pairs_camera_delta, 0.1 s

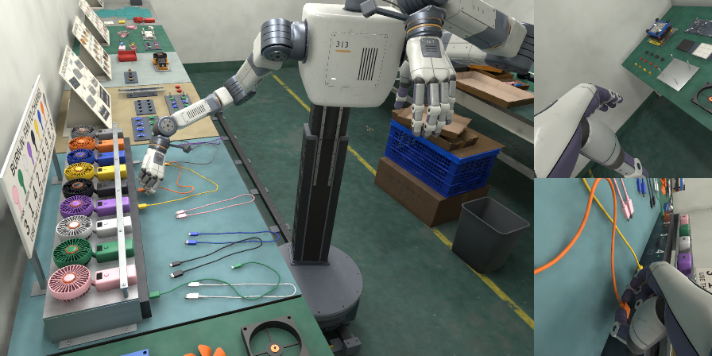R -408 42 1337, -59 77 25, 38 54 -75, 4, tips 18 33 106, 18 60 108, 6 45 63, -10 43 56, -22 42 50. L 263 -115 747, -5 84 54, -4 -54 84, 96, tips 15 12 123, 21 -106 124, 4 -106 125, -13 -107 122, -28 -104 102. Base. Camera 791, 5 -84 -54

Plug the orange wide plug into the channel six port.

R: position x=-4 y=+1 z=+0 rotation rx=+0.0 ry=+0.0 rz=+0.1 grip=-4 thumb thumb_x=+1 thumb_y=+13 thumb_z=-6 index index_x=+3 index_y=-13 index_z=-7 middle middle_x=+0 middle_y=+0 middle_z=+0 ring ring_x=+0 ring_y=+0 ring_z=+0 little little_x=+0 little_y=+0 little_z=+0 | L: position x=-1 y=+0 z=+0 rotation rx=+0.0 ry=+0.0 rz=+0.0 | base forward=+0 left=+0 turn_left=+0.0
